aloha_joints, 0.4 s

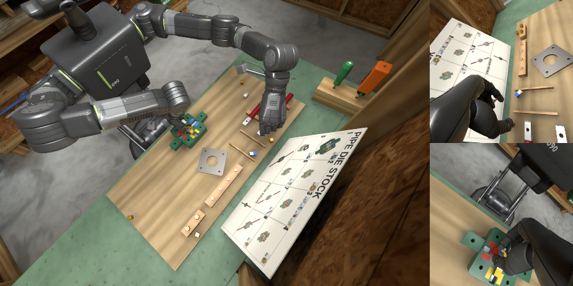R joints 129 10 -117 92 -43 78 65, 433 -14 70, 30 -1 -95, -95 0 -30, 1, tips 16 34 124, 17 56 126, 7 45 63, -10 43 56, -22 42 51. L joints 99 24 -63 51 93 -79 -36, 686 151 129, 0 0 -100, -50 86 0, 22, tips 15 -21 125, 15 -72 126, 6 -44 75, -10 -40 67, -22 -39 60. Torso joints 165. Base. Camera 819 -164 742, -33 25 -91, 76 64 -10
[1.730, 0.425, -1.097, 0.883, 1.622, -1.372, -0.624, 0.23, 0.015, -0.021, 0.125, 0.015, -0.072, 0.126, 0.006, -0.044, 0.075, -0.010, -0.040, 0.067, -0.022, -0.039, 0.060, 2.255, 0.178, -2.035, 1.600, -0.743, 1.364, 1.138, 0.01, 0.016, 0.034, 0.124, 0.017, 0.056, 0.126, 0.007, 0.045, 0.063, -0.010, 0.043, 0.056, -0.022, 0.042, 0.051, 0.165, 0.000, 0.000, 0.000]

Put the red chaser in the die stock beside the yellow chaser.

[1.730, 0.425, -1.097, 0.883, 1.622, -1.372, -0.624, 0.23, 0.015, -0.021, 0.125, 0.015, -0.072, 0.126, 0.006, -0.044, 0.075, -0.010, -0.040, 0.067, -0.021, -0.039, 0.060, 2.236, 0.176, -2.030, 1.583, -0.723, 1.386, 1.126, 0.01, 0.018, 0.045, 0.121, 0.018, 0.044, 0.121, 0.007, 0.045, 0.063, -0.010, 0.043, 0.056, -0.021, 0.041, 0.051, 0.165, 0.000, 0.000, 0.000]
